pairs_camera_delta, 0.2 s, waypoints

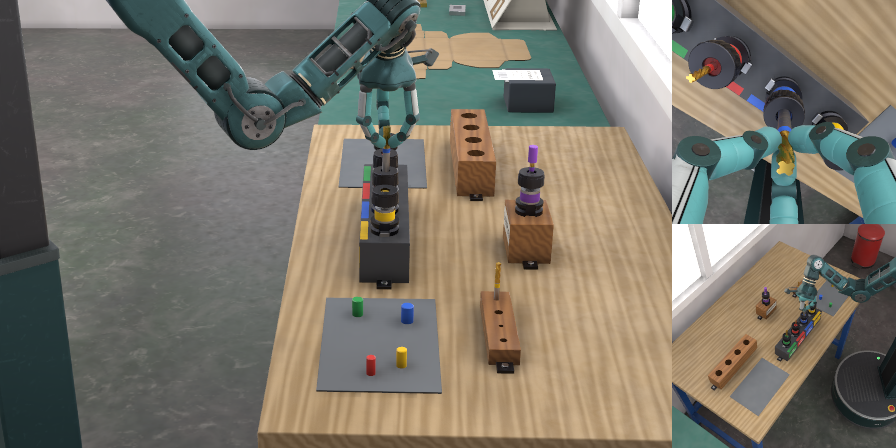R 81 -140 1826, 1 91 42, 8 42 -90, 6, tips 0 -11 152, 11 6 151, -9 5 152. Base. Camera 849, -1 -91 -42

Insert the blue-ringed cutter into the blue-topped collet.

position x=+0 y=+15 z=+6 grip=-6 thumb thumb_x=+0 thumb_y=+12 thumb_z=-6 index index_x=-14 index_y=-10 index_z=-9 middle middle_x=+15 middle_y=-9 middle_z=-10
